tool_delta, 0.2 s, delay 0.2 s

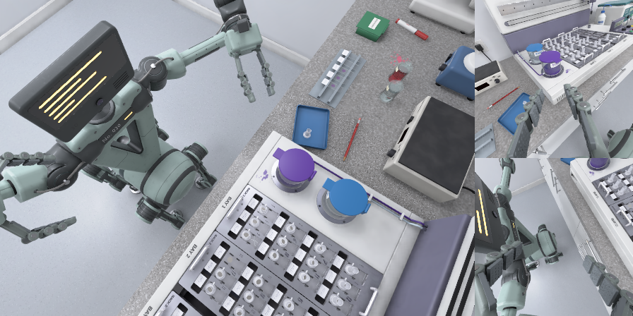R -352 474 122, 34 86 39, 37 25 -89, 116. L 51 548 404, 33 48 -81, -91 -5 -40, 44. Camera 676, -2 93 37, 100 2 0

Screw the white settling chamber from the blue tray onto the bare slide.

R500500500500500500500 L468423546524492489500
